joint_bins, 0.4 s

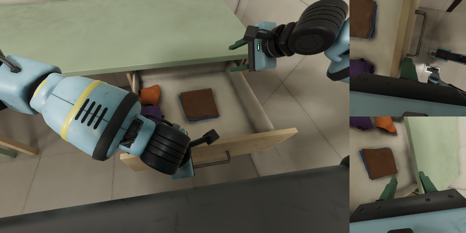R joints 115 65 -78 117 67 -57 -40, 593 -259 885, 62 29 -73, 76 1 65, 58. L joints 128 7 -111 124 62 -62 35, 338 -67 742, 17 -30 -94, -98 0 -18, 0. Torso joints 296. Base. Head -8 58. Camera 216 -10 1181, 52 -7 -85, -14 -99 0

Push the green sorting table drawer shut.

128 127 128 127 128 128 128 135 128 132 126 124 122 130 123 0 128 128 128 128 128 128
